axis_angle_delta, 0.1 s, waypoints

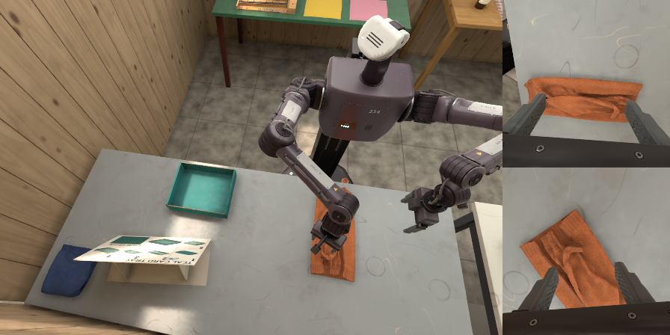R 562 -63 181, 7 4 -100, -46 -89 -6, 70. L 444 194 291, 0 -14 -99, 100 1 0, 100. Base. Camera 840 -258 1231, -46 -11 -88, -18 98 -3

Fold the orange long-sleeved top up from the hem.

right position: -0.9 -1.1 1.3; rotation: 0.17 0.12 -0.98 4.2; gripper: 7.3
left position: 0.0 0.0 0.0; rotation: 0.93 0.17 0.32 0.2
base: 0.0 0.0 0.0
